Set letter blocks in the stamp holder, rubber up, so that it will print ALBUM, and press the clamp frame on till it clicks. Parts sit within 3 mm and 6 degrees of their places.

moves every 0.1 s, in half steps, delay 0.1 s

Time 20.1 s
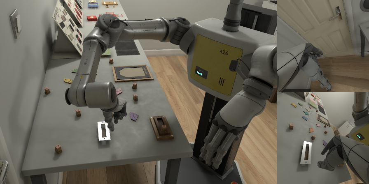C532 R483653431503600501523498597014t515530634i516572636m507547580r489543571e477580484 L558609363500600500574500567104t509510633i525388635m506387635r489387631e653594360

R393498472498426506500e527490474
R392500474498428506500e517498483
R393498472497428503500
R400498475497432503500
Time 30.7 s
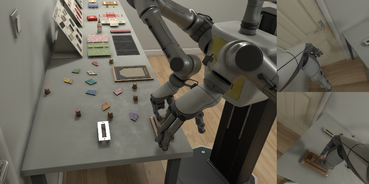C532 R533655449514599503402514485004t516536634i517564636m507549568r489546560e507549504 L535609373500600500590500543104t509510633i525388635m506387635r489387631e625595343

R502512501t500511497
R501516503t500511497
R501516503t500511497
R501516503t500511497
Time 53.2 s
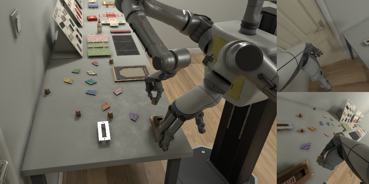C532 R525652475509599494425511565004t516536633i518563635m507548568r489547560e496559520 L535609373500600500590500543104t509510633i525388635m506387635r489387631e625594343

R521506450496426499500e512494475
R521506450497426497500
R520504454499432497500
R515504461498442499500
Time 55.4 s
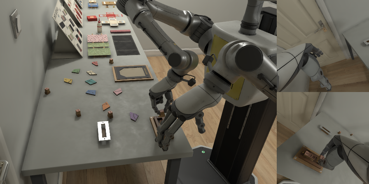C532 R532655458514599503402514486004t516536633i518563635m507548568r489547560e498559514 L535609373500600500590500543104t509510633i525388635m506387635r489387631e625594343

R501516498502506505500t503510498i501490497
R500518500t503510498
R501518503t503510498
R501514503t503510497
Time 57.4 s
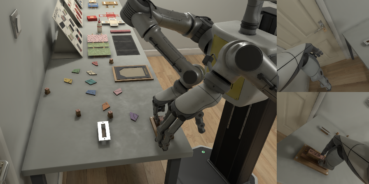C532 R532664456497600501401497489004t516536633i517563636m507548568r489547560e503564498 L535609373500600500590500543104t509510633i525388635m506387635r489387631e625594343

Rt503509498
Rt503509498
Rt503507498i501492497
Rt501503499i500497499
Rt500500499i500501500
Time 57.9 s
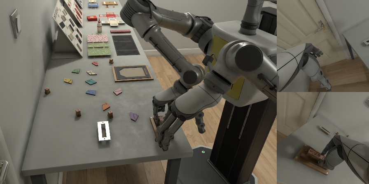C532 R532664456497600501401497489004t516536634i517563635m507548568r489547560e503564498 L535609373500600500590500543104t509510633i525388635m506387635r489387631e625594343

Rt500499500
Ri500501500
Rt500499500i500501500
Rt500497500i500503500
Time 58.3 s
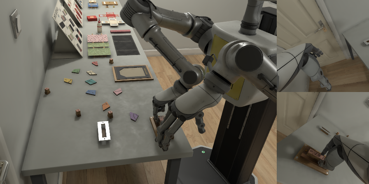C532 R532664456497600501401497489007t516534633i517565636m507548568r489547560e503564498 L535609373500600500590500543104t509510633i525388635m506387635r489387631e625594343

Rt499495500i499507500m500499503r500499503
Rt499495501m500499505r500499505
Rm500497506r500499506
R501496503t500499501m499499507r500499506
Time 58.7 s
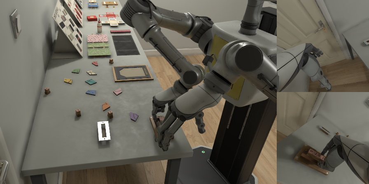C532 R532664456497600501401497489014t515529634i516572636m507547571r489546564e503564498 L535609373500600500590500543104t509510633i525388635m506387635r489387631e625594343

R501478503t500501500m499500505r500499505
R497456503500502500500m500501505r500498504e505464519
R479442509500514500500m500501504r500499503
R455442517500528500500
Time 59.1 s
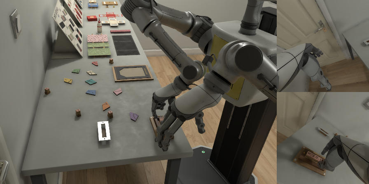C532 R532658456497600501400497490014t515529634i516573636m507546578r489544570e504560500 L535609373500600500590500543104t509510633i525388635m506387635r489387631e625594343

R424464524501546498500
R401488528499562497500
R391502533498568499500
R391502533498568499500
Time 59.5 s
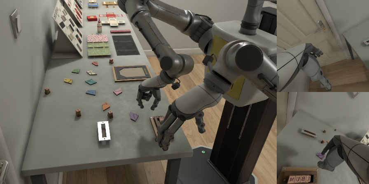C532 R511652462499600501406499534014t515529634i516573636m507547580r489544571e498558515 L534609373500600500590500543104t509510633i525388635m506387635r489387631e625594343

R393500534500568500500
R395500533500566500500
R408502529499558502500
R424502524499548502500
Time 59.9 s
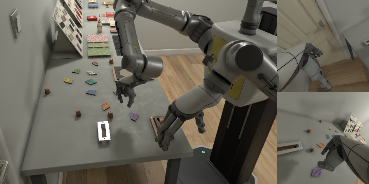C532 R491653468501600501429500570014t515529634i516573636m507547580r489544571e494562522 L535609373500600500590500543104t509510633i525388635m506387635r489387631e625594343

R448500519499534502500
R467498513499520502500
R484500507499510502500
R494500504
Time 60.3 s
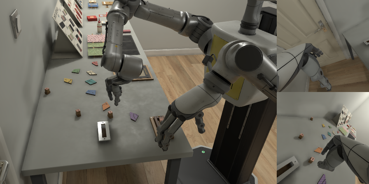C532 R481653471500600500446500584014t515529634i516573636m507547580r489544571e492566526 L535609373500600500590500543104t509510633i525388635m506387635r489387631e625594343

hold
hold
hold
R496508499
R491520496500502500500
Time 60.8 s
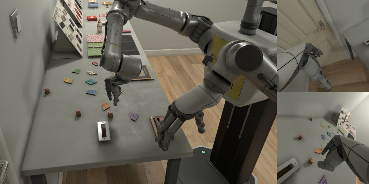C532 R481653471500600500447500585014t515529634i516573636m507547580r489544571e492566526 L535609373500600500590500543104t509510633i525388635m506387635r489387631e625594343

R488536493
R486544492
R491546496e496528481
R497540501497502501500
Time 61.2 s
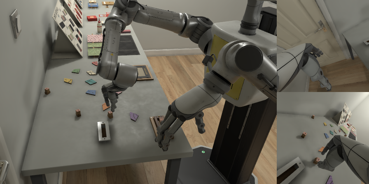C532 R478661470500600501448500585014t515529634i516573636m507547580r489544571e491571523 L534609373500600500590500543104t509510633i525388635m506387635r489387631e625594343

R501530503
R501518503
R501508503
R501502503
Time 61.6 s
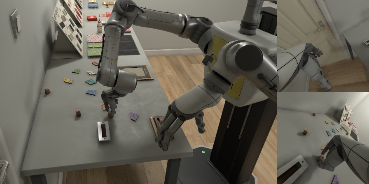C532 R477667469500600500448500586014t515529634i516573636m507547580r489544571e490575521 L535609373500600500590500543104t509510633i525388635m506387635r489387631e625594343

R501500503
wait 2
Rt500503500i500495500
Rt501505500i501494500
Ri501493500
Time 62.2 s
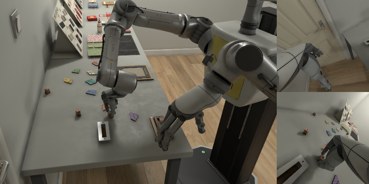C532 R477668469500600500448500586012t515531634i516570636m507547580r489544571e490575521 L535609373500600500590500543104t509510633i525388635m506387635r489387631e625594343

Rt501504500i501493500
Rt500504500i500494500
Ri500493499
Rt500503499i500495498
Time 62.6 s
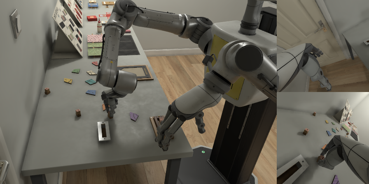C532 R477668469500600500448500586005t516534635i517564636m507547580r489544571e490575521 L535609373500600500590500543104t509510633i525388635m506387635r489387631e625594343

Rt500507498i501492497m500500498r500500498
Rt501512496i502489496m500500496r500500497
Rt501512496
R501486503t501513496i502489496m500500497r500500497
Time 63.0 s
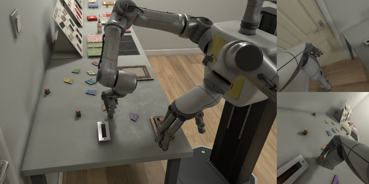C532 R477668469500600500448500586004t516535634i517562636m507547577r489544569e490575521 L535609373500600500590500543104t509510633i525388635m506387635r489387631e625594343

R501464503t501512497i502488496m500500497r500500497
R508442501500506500500t501512497m500500497r500500497
R519424501500518500500t501511497m500500497r500501497
R537432497499538497500t501512496m500500497r500501497
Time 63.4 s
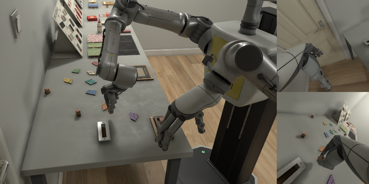C532 R479659469500600500451500587004t516535634i517562636m507547574r489544566e491571523 L535609373500600500590500543104t509510633i525388635m506387635r489387631e625594343

R555456496497556497500t501512496m500500497r500501497e512482481
R567480494494568498500t501512497m500500497r500501497e512486475
R571488493494572498500t501511497m500500497e505500482
R571490493494574498500t501511497m500501497r500501498e498510495
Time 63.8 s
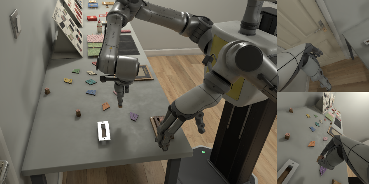C532 R492650467499600496498504600004t516535634i517562636m507548570r489546561e493566520 L535609373500600500590500543104t509510633i525388635m506387635r489387631e625594343

R571494495496574499500t501512496r500501499
R572498496496574499500t501512496
R573502494494572500500t501512497
R573506494494572500500t501511497
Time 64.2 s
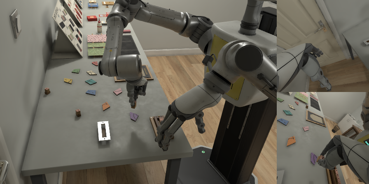C532 R505650466496600494543507590004t516535634i517562636m507549568r489546560e493567521 L535609373500600500590500543104t509510633i525388635m506387635r489387631e625594343

R573510494496574500500t501511497
R573512494496574500500t501512496
R573514494495574502500t501512496
R567512494496568500500t501512497
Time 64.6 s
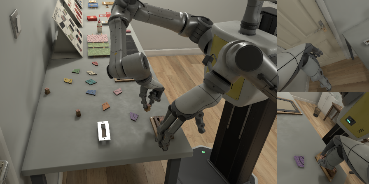C532 R520652463490599494583511555004t516535634i517562636m507549568r489546560e491569525 L535609373500600500590500543104t509510633i525388635m506387635r489387631e625595343

R558510494496558500500t501511497
R544508498496544500500t501511497
R530504499498530499500t501512496
R519502501498518499500t501512496
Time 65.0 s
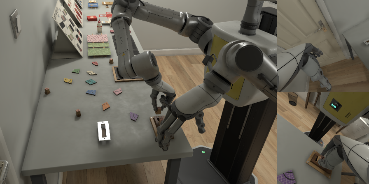C532 R531654462486599497597514520004t516535634i517562636m507549568r489546560e491568529 L535609373500600500590500543104t509510633i525388635m506387635r489387631e625595343

R510502502498508499500t501512497
Rt501511497
Rt501511497
Rt501512496
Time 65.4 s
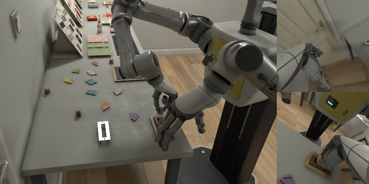C532 R532654462486599497598514515004t516535634i517562636m507549568r489546560e490568529 L535609373500600500590500543104t509510633i525388635m506387635r489387631e625595343

Rt501512496
Rt501512496
Rt501511497
Rt501511497
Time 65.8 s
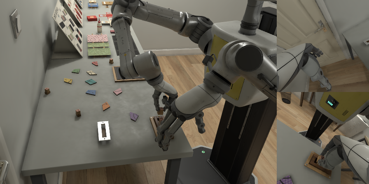C532 R532654462486599497598514515004t516535634i517562636m507549568r489546560e490568529 L535609373500600500590500543104t509510633i525388635m506387635r489387631e625595343

Rt501511497
Rt501512497
Rt501512497
R501502503498502499500t501512497
